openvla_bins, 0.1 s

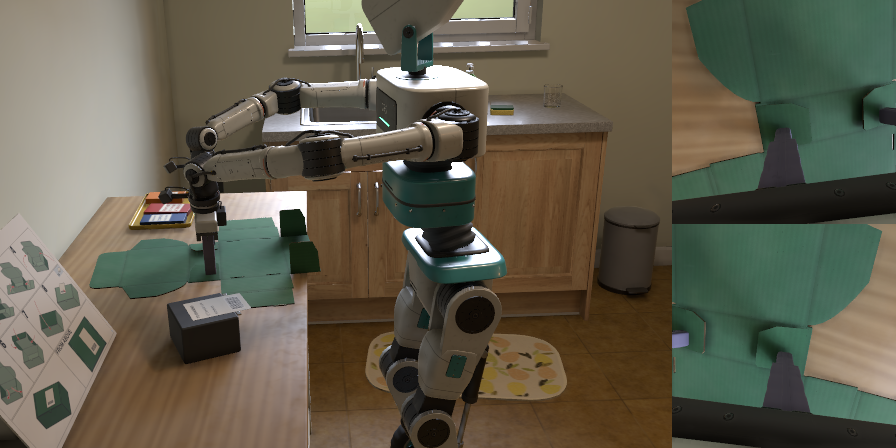R -322 43 1944, 5 99 15, -16 -14 98, 0. L -293 104 1777, -1 85 53, -17 -52 84, 0. Base. Camera 727, -2 -94 -35

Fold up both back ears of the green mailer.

129 120 127 132 127 129 1 130 121 123 123 128 127 0 128 128 128
